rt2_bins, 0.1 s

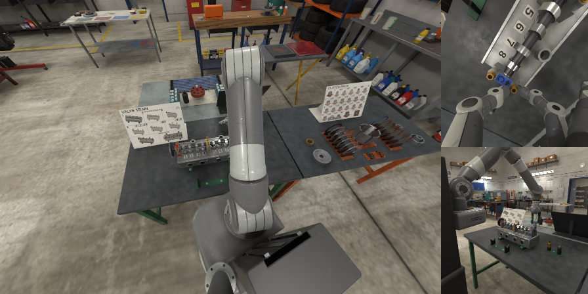R 549 -263 205, 0 0 -100, 96 29 0, 19, tips 0 -22 176, 30 125 157, 0 20 178, -30 124 157. Base. Head -26 55. Camera 5 124 960, 52 -25 -82, -44 -90 0

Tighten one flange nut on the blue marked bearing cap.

0 128 128 128 128 128 173 225 128 128 128 128 128 128 128 128 128 128 128 128 128 128 128 128 128
